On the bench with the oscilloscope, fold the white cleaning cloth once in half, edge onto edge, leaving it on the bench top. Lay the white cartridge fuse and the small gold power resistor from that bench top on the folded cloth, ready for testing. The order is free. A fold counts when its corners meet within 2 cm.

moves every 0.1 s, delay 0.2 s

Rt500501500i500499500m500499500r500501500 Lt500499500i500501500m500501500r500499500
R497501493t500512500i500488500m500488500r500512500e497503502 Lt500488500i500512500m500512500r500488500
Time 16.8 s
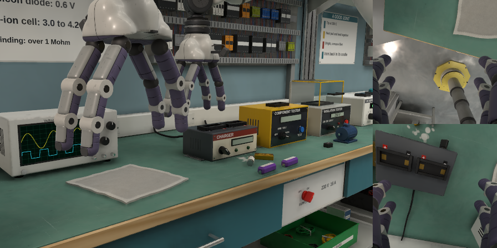C510 R510537552500600500443500418202t529383735i529616735m471616735r471384735e617404562 L476530410500600500557500582202t529617735i529383734m471383734r471617734e505470298

R492502483e492509505 Li500512500m500512500r500488500
R485504469500501500500t500510500i500489500m500489500r500511500e482506500 Lt500489500i500511500m500511500r500489500
R480506458t500506499i500490499m500490499r500510499e474507498 Lt500494500i500511500m500511500r500489500
R477506451500501500500t500505500i500489500m500489500r500511500e469506494 Lt500495500i500511500m500511500r500489500
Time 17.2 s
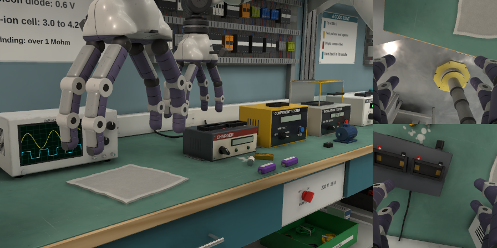C510 R507538545500600500442500418183t529395735i529604735m471604735r471396735e613406562 L476530410500600500557500582184t529605735i529396735m471396735r471604735e505470298

R477506449t500506500i500489500m500489500r500511500e466505490 Lt500495500i500511500m500511500r500489500
R476506449t500507500i500489500m500489500r500512500e467508492 Lt500493500i500511500m500511500r500489500
R476505449498501501500t500508500i500489500m500489500r500511500e467510493 Lt500492500i500511500m500511500r500489500
R477507450t500508500i500489500m500489500r500511500e468515495 Lt500492500i500511500m500511500r500489500
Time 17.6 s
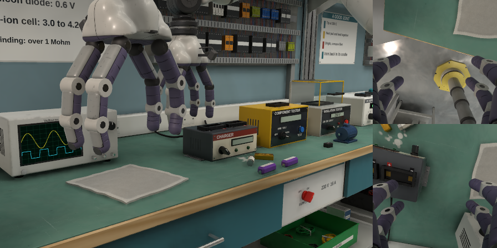C510 R497541525501600502441502419162t529403735i529591735m471591735r471409735e598407557 L476530410500600500557500582163t529597735i529409735m471409735r471591735e505470299

R475506449t500509500i500489500m500489500r500512500e467513491 Lt500492500i500511500m500511500r500489500
R475507448498501501500t500509500i500489500m500489500r500512500e466517492 Lt500492500i500512500m500512500r500488500
R475507448t500509500i500489500m500489500r500512500e465520493 Lt500491500i500512500m500512500r500488500
R476509449498501502500t500509500i500488500m500488500r500512500e465520490 Lt500491500i500512500m500512500r500488500
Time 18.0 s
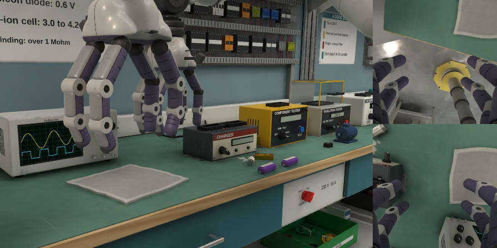C510 R487543504501600502440502420137t529414735i529577735m471577735r471424735e583411552 L476530410500600500557500582139t529587735i529423735m471423735r471577735e505470298

R476510451498501502500t500510500i500488500m500488500r500512500e466511481 Lt500490500i500512500m500512500r500488500
R477511451t500510500i500488500m500488500r500512500e466514481 Lt500490500i500512500m500512500r500488500
R477513452t500510500i500488500m500488500r500512500e466518482 Lt500490500i500512500m500512500r500488500
R481513462t500510500i500488500m500488500r500512500e473520488 Lt500491500i500512500m500512500r500488500
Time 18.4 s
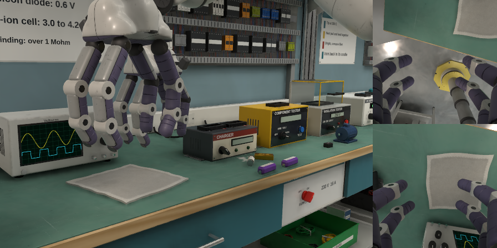C510 R478547483501600501438502421111t529426735i529563735m471563735r471438735e567417543 L476530410500600500557500582112t529574735i529437735m471437735r471563735e505470299

R486510472t500511500i500488500m500488500r500512500e481520496 Lt500489500i500512500m500512500r500488500
R492505483498501502500t500512500i500488500m500488500r500512500e490516504 Lt500488500i500512500m500512500r500488500
Rt500512500i500488500m500488500r500512500e497509506 Lt500488500i500512500m500512500r500488500
Rt500512500i500487500m500487500r500512500 Lt500488500i500513500m500513500r500487500
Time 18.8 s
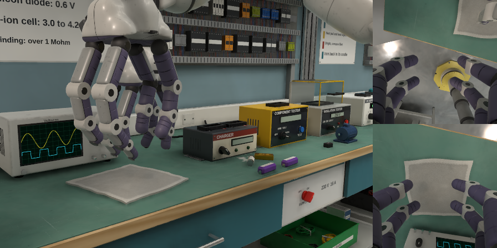C510 R472551471501600501438502421083t529440735i529549735m471549735r471452735e556424539 L476530410500600500557500582084t529561735i529451735m471451735r471549735e505470298

Rt500512500i500487500m500487500r500511500 Lt500487500i500513500m500513500r500487500
Rt500512500i500494500m500494500r500506500 Lt500487500i500513500m500513500r500487500
Rt500512500i500495500m500495500r500504500 Lt500487500i500506500m500506500r500494500
Rt500512500 Lt500487500i500505500m500505500r500495500
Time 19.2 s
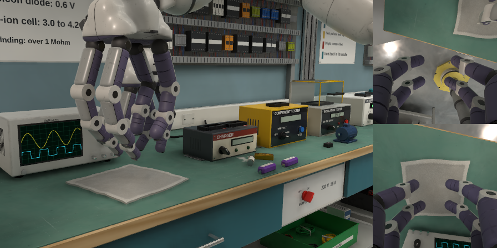C510 R472552471500600500438500422054t529455735i529535735m471535735r471465735e557425540 L476530410500600500557500582053t529545735i529466735m471466735r471534735e505470298

Rt500504499i500491498m500491498r500509498 Lt500487500
Rt500504500i500499500m500499500r500501500 Lt500496498i500509497m500509497r500491497
R499501500 Lt500496500i500501500m500501500r500499500
R495509503 Lt500498500
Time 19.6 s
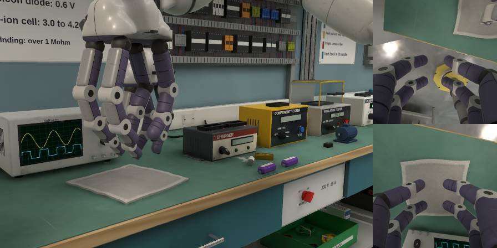C510 R472552471500600500438500422039t529465734i529529734m471529734r471471734e557425540 L476530410500600500557500582033t529530735i529472734m471472734r471528734e505470298

R491519506e491513500
R487528510e488519501
R485531510e487521501
R488527508e489518501
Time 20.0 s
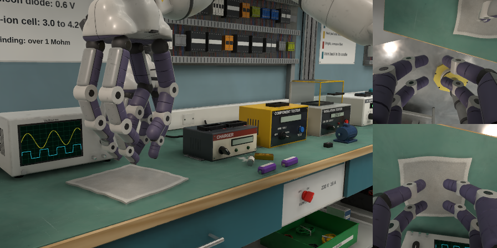C510 R468558473500600500438500422039t529467735i529532735m471532735r471468735e554429540 L476530410500600500557500582031t529528735i529472735m471472735r471528735e505470298

R493521504e493513501
R497517502e496509501
R499515501e497508502
R500510500
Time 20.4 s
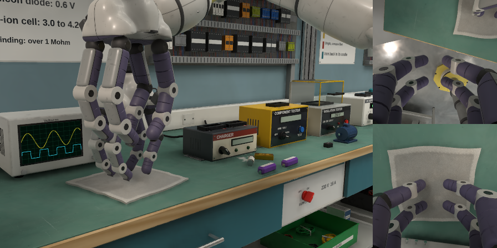C510 R465568475501600500438500422039t529467735i529532735m471532735r471468735e550435540 L476530410500600500557500582031t529528735i529472735m471472735r471528735e505470298

R500504500
Ri500501500m500501500
hold
Rt500505500i500495500m500496500r500505500
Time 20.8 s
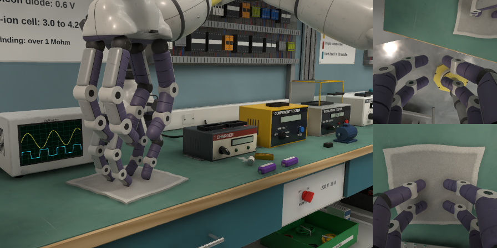C510 R465570475500600500438500422039t529467735i529532734m471532734r471468735e550437541 L476530410500600500557500582031t529528735i529472735m471472735r471528735e505470298

hold
R500503500t500509500i500491500m500491500r500509500
Rt500504499i500495499m500495499r500505499
Rt500511496i500484495m500484495r500516495
Rt500518493i500474490m500474490r500526490
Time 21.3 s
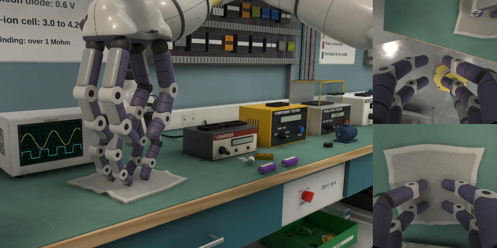C510 R465570475500600500438500422026t529474735i529526734m471526734r471474734e550437541 L476530410500600500557500582031t529528735i529472735m471472735r471528735e505470298

Rt500519493i500473489m500473489r500527489
Rt500514495m500481492r500519492
Rt500513495i500483493m500481492r500519492
hold
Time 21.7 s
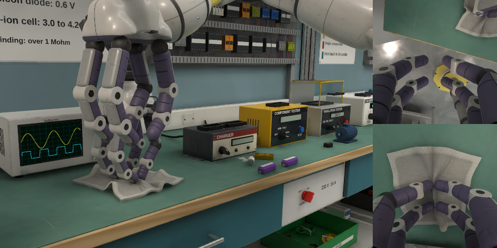C510 R465571475500600500438500422000t529485731i529511729m471513730r471487730e550437541 L476530410500600500557500582031t529528735i529472735m471472735r471528735e505470298

Rm500480492r500520492
Rt500513495i500482492
hold
Rm500479491
R500498500t500509497i500487495m500485494r500514494
R500496500t500498501i500501501m500499500r500500499
R500494500t500483503i500519504m500518503r500482503
R500493500t500481502i500522504m500521503r500479503
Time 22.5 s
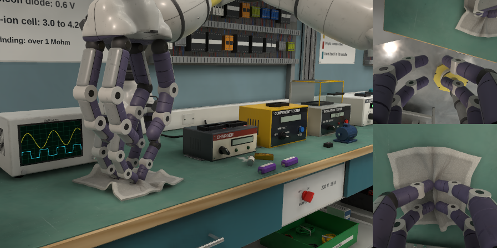C510 R465570475500600500438500422000t529486732i529511731m471513731r471487731e550436541 L476530410500600500557500582031t529528735i529472735m471472735r471528735e505470298

R500496500t500483502i500521503m500520503r500481503
R500501500t500495500i500509501m500508501r500492501
R500507500i500502500
R500509500m500499500r500501500
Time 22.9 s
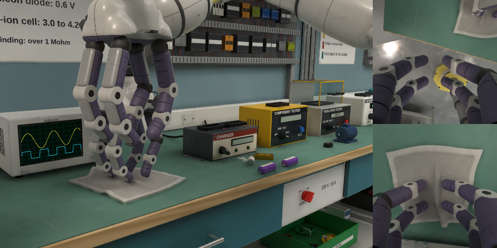C510 R465568475500600500438500422041t529466735i529533735m471533735r471467734e551435541 L476530410500600500557500582031t529528735i529472735m471472735r471528735e505470298

R500506500
hold
hold
hold
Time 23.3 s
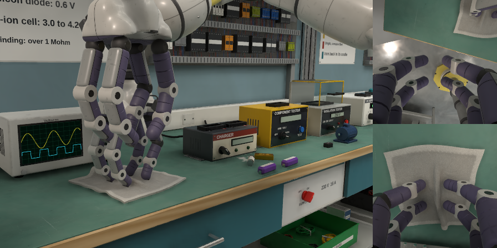C510 R465570475500600500438500422040t529467734i529533734m471533734r471467734e550436540 L476530410500600500557500582031t529528735i529472735m471472735r471528735e505470298

Rt500502500i500498500m500498500r500502500
Rt500504499i500493498m500493498r500506498
Rt500510497i500485495m500485495r500514496
Rt500513496i500481494m500481494r500519494
Rt500512497i500484495m500483495r500516495
Rt500514495i500481493m500481493r500519493
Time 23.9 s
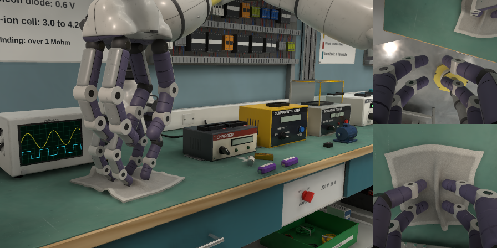C510 R465570475500600500438500422024t529474732i529523731m471523731r471476732e550436540 L476530410500600500557500582031t529528735i529472735m471472735r471528735e505470298

R500500500t500512496i500484494m500483494r500516494
Rt500511496i500486495m500482493r500517494
hold
Rt500511496i500486495m500482493r500517494
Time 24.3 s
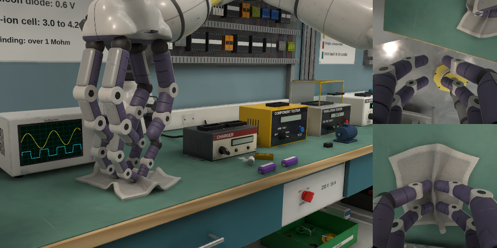C510 R465571475500600500438500422002t529484731i529511729m471514730r471486729e550436540 L476530410500600500557500582031t529528735i529472735m471472735r471528735e505470298

Rt500512496i500485494m500481492r500518493
hold
Rt500513496i500484494m500480492r500519493
Rt500513495
Rt500514494i500482493m500479491r500520492
Rt500515494i500481492m500477490r500521491
hold
R500500500
R499492498e501500501
R497482496i500480492m500477490r500522491e501497500
R494474492e500498499
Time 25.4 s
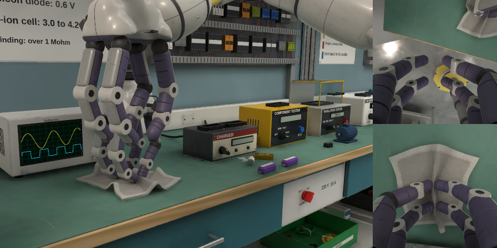C510 R465569475500600500438500422001t529484732i529511730m471514732r471486731e550436541 L476530410500600500557500582031t529528735i529472735m471472735r471528735e505470298

R491471488t500516493e498501498
R488474484i500480491m500476489e492511497
R484477481r500522490e487520497
R485483482e486523497
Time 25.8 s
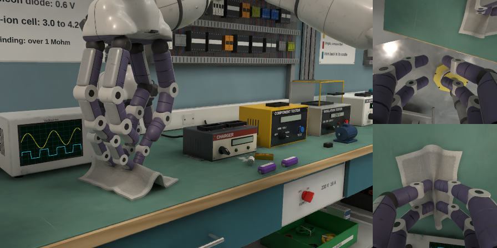C510 R461558471499600500438499422001t529484733i529511731m471514732r471487731e549437540 L476530410500600500557500582031t529528735i529472735m471472735r471528735e505470298

R488488485e487523498
R493494492e492515499
hold
hold
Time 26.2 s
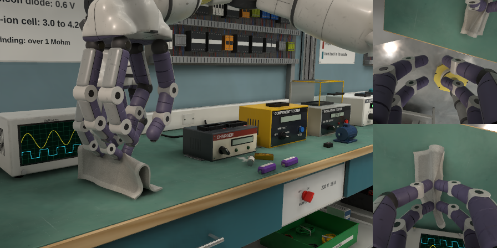C510 R456552465500600500438500422001t529484733i529511731m471514732r471487731e545445539 L476530410500600500557500582031t529528735i529472735m471472735r471528735e505470298

R500501500
hold
hold
R500500499
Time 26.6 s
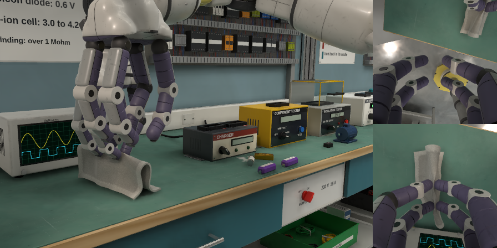C510 R456553465500600500438500422001t529484733i529511731m471514732r471487731e545445540 L476530410500600500557500582031t529528735i529472735m471472735r471528735e505470298

R500501499
hold
R500500500500499500500
hold
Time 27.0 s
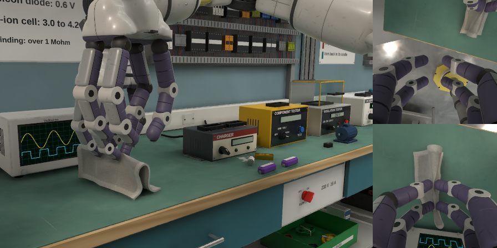C510 R456553465500600500438500422001t529484733i529511731m471514732r471487731e545445539 L476530410500600500557500582031t529528735i529472735m471472735r471528735e505470298

hold
hold
hold
hold
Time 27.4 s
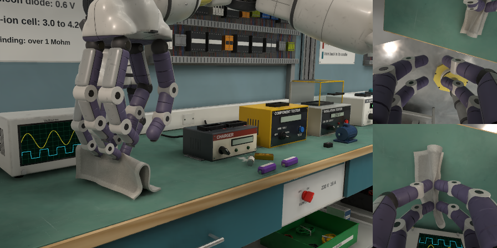C510 R456553465500600500439500421001t529484733i529511731m471514732r471487731e545445539 L476530410500600500557500582031t529528735i529472735m471472735r471528735e505470298

hold
R507502508499501501500e509493508
R514503517498501501500e518490518
R520503525497500502500e527483524
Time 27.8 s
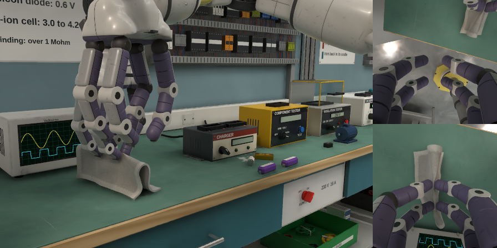C510 R457553465500600500438499421001t529484733i529511731m471514732r471487731e546444540 L476530410500600500557500582031t529528735i529472735m471472735r471528735e505470298

R521502527496500503500e530485527
R522505527496500503500e532484526
R522507527496500502500e531491527
R521509527496500502500e530495527
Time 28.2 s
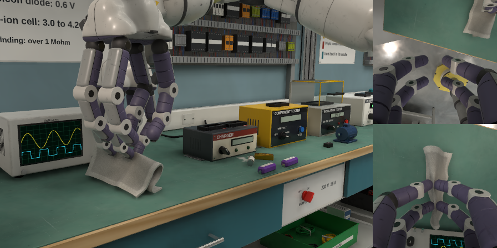C510 R465555475495600495438493422001t529484733i529511731m471514732r471487731e558438551 L476530410500600500557500582031t529528735i529472735m471472735r471528735e505470298

R520510527496500502500e531495525
R520511526496500502500e530498524
R520512525496500502500e529499522
R518514524496500502500m500475489e527499520
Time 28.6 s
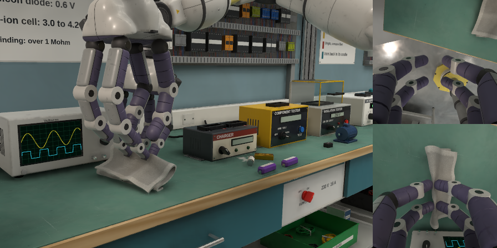C510 R473559486491599489439486422001t529484733i529511731m471514732r471487731e571436561 L476530410500600500557500582031t529528735i529472735m471472735r471528735e505470298

R518515523497500502500e526503520
R517513521497500502500e525503518
R517511521497500502500t500517493r500523490e525500515
R515508520497500502500e524501514
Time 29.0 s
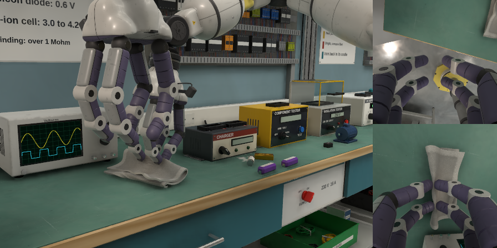C510 R481565495487598484440479423001t529484733i529511731m471514733r471487731e582437570 L476530410500600500557500582031t529528735i529472735m471472735r471528735e505470298

R513505517e520506514
R507502510i500478490e511506509
R502501503m500474488e502501502
Rt500517492e498498498
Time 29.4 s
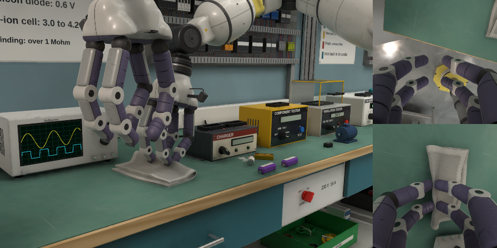C510 R486567502484597480440475424001t529485733i529511731m471514733r471487732e591440576 L476530410500600500557500582031t529528735i529472735m471472735r471528735e505470298

hold
hold
hold
R500499501
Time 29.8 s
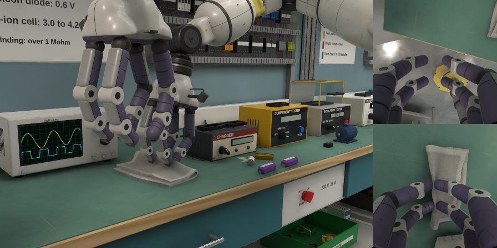C510 R486567501485597481440476424001t529485733i529511731m471514733r471487732e590439575 L476530410500600500557500582031t529528735i529472735m471472735r471528735e505470298

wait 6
Rt500512494i500484493m500481491r500518492
Rt500498498i500502499m500498497r500500498
Rt500485501i500518503m500515501r500484502
Rt500482502i500523504m500520502r500479503
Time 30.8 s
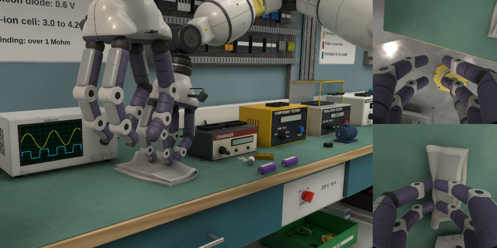C510 R486567502485597481440476424001t529484733i529511731m471514733r471487732e590439575 L476530410500600500557500582031t529528735i529472735m471472735r471528735e505470298

Rt500484503i500522504m500521503r500478504
Rt500493501i500510501m500510501r500490502
Rt500499500m500502500r500498500
hold
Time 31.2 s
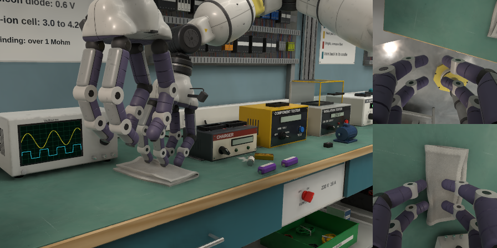C510 R486567502485597481440476424041t529466735i529533735m471534735r471466735e590439575 L476530410500600500557500582031t529528735i529472735m471472735r471528735e505470298

R502492502
R505481504
R515475498500499500500
R527479487501496498500
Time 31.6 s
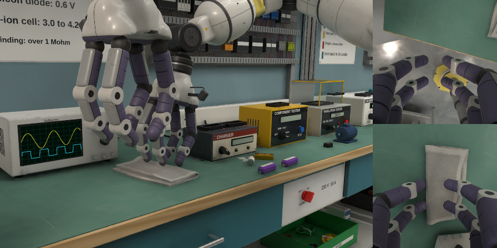C510 R486563502485597481440476424042t529466735i529534734m471534734r471466734e593438576 L476530410500600500557500582031t529528735i529472735m471472735r471528735e505470298

R539487477502494497500e511490500
R544493473503494496500e509491500
R551497480503493496500
R555497491503492495500
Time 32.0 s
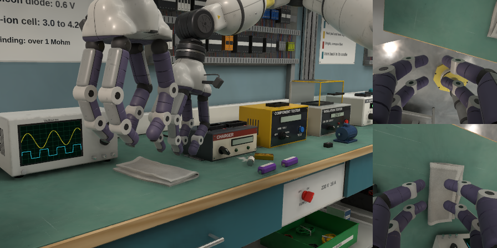C510 R500557495488598483444479420042t529466735i529534734m471534734r471466734e599435577 L476530410500600500557500582031t529528735i529472735m471472735r471528735e505470298

R556497504502491495500e530509515
R556497513502492494500e536518520
R554498518502493494500e539524521
R553498519502493494500e539528520
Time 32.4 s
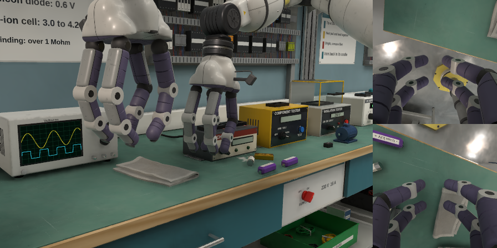C510 R523555495493599486453484413042t529466735i529534734m471534734r471466734e612438583 L476530410500600500557500582031t529528735i529472735m471472735r471528735e505470298

R554497519503493494500e539532519
R554497519504493494500t500502500i500498500m500498500r500502500e536538517
R549498519504493494500t500503499i500496499m500496499r500504499
R539498519504494494500t500501500i500499500m500499500r500501500
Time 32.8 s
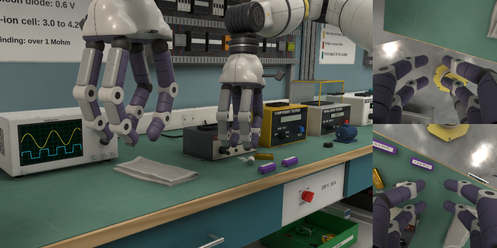C510 R545554503499599488461489409042t529466735i529534734m471534734r471466734e632455593 L476530410500600501557500582031t529528735i529472735m471472735r471528735e505470298

R534498519504494493500t500504499i500495499m500494499r500505499
R528498521504494494500t500500501i500500501m500500501r500500501
R521500525503495495500t500503499i500495499m500495499r500505499
R516501527503497495500t500499501i500501501m500502501r500499501e507553500
